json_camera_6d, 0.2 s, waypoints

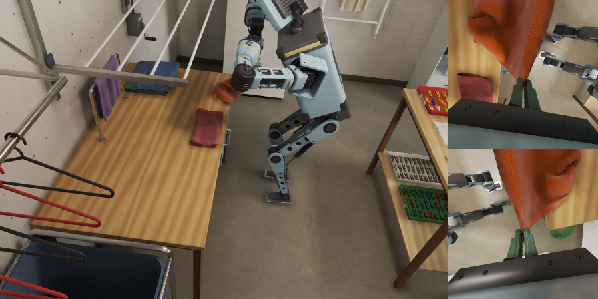R 162 -535 2074, -7 72 69, -99 -14 4, 6. L 133 -386 1912, -7 72 69, 99 13 -3, 6. Base. Camera 1994, 6 -72 -69
{"right": {"position": [0.162, -0.535, 2.074], "rotation": [-0.124, 0.675, -0.727, -0.990, -0.137, 0.041], "gripper": 0.006}, "left": {"position": [0.133, -0.386, 1.912], "rotation": [0.111, -0.681, 0.723, 0.991, 0.128, -0.032], "gripper": 0.006}, "base": [0.000, 0.000, 0.000]}

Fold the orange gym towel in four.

{"right": {"position": [0.159, -0.535, 2.074], "rotation": [-0.125, 0.675, -0.727, -0.990, -0.135, 0.045], "gripper": 0.007}, "left": {"position": [0.130, -0.385, 1.913], "rotation": [0.112, -0.681, 0.723, 0.992, 0.125, -0.036], "gripper": 0.007}, "base": [0.003, 0.000, 0.000]}
